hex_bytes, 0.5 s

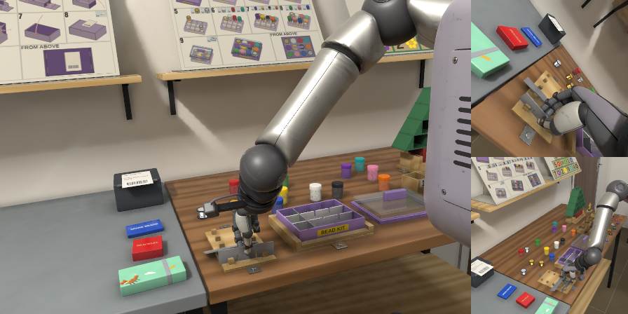R -4 334 608, 0 100 0, -23 0 97, 8, tips 13 29 104, 20 50 105, 5 49 106, -9 34 55. Base. Camera 367, -2 26 97, 100 7 0

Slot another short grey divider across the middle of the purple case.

800800800800800800FFF7FF83E8018017928038017DA7FB800800800800800800
